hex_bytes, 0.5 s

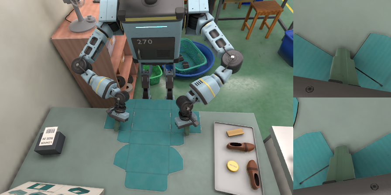R -271 924 480, -28 77 -57, -90 1 44, 0. L 148 925 436, 11 94 -33, -96 0 -29, 0. Base. Camera 1280, -7 79 61, 100 9 0

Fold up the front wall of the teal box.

7D272B6A88D75AB642CFE61B79556D64E7A4AEDFF0800800800
